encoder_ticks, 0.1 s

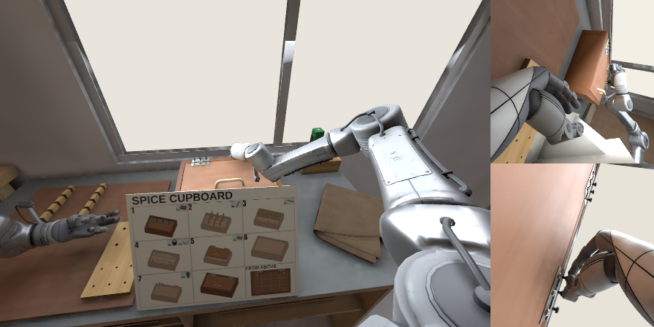R joints 78 65 -108 94 -4 -44 51, 800 -366 125, 61 -63 -48, 72 70 0, 0, tips 19 45 121, 20 58 123, 7 48 71, -11 45 63. L joints 39 38 -18 72 124 -83 62, 647 159 136, -46 -82 33, -47 54 69, 24, tips 15 -30 134, 26 -70 135, 6 -70 136, -11 -44 71. Torso joints 677. Base. Head -26 35. Camera 136 -39 593, 73 -36 -58, -44 -90 0
2933,2788,823,3121,2002,1552,2624,0,19,45,121,20,58,123,7,48,71,-11,45,63,2490,2475,1848,2864,3461,1099,2756,24,15,-30,134,26,-70,135,6,-70,136,-11,-44,71,677,0,0,2048,1752,2446

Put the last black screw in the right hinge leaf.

2938,2790,823,3123,2008,1553,2619,0,18,43,123,19,59,124,7,48,72,-11,45,64,2490,2475,1848,2864,3461,1099,2756,24,15,-30,134,26,-70,136,6,-70,136,-11,-44,71,677,0,0,2048,1751,2446
